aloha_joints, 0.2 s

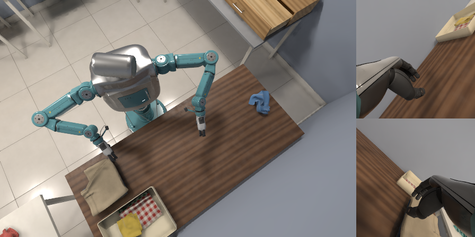R joints 47 83 -59 142 19 -50 70, 439 -264 192, 33 8 -94, 92 20 34, 33, tips 15 23 124, 21 70 126, 4 71 125. L joints 107 79 -111 123 41 -41 59, 514 323 213, 26 -4 -96, -95 15 -27, 30, tips 15 -24 124, 21 -70 126, 4 -70 125. Torso joints 306. Base. Camera 730 70 1487, -27 11 -96, 38 92 0
[1.862, 1.381, -1.937, 2.148, 0.719, -0.722, 1.031, 0.32, 0.015, -0.024, 0.124, 0.021, -0.070, 0.126, 0.004, -0.070, 0.125, 0.818, 1.443, -1.036, 2.483, 0.327, -0.875, 1.217, 0.34, 0.015, 0.023, 0.124, 0.021, 0.070, 0.126, 0.004, 0.071, 0.125, 0.306, 0.000, 0.000, 0.000]

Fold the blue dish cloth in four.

[1.861, 1.381, -1.937, 2.148, 0.719, -0.721, 1.032, 0.31, 0.015, -0.024, 0.124, 0.021, -0.069, 0.125, 0.004, -0.070, 0.126, 0.818, 1.442, -1.036, 2.483, 0.327, -0.876, 1.217, 0.35, 0.015, 0.022, 0.125, 0.021, 0.070, 0.126, 0.004, 0.071, 0.126, 0.306, -0.012, 0.056, 0.021]
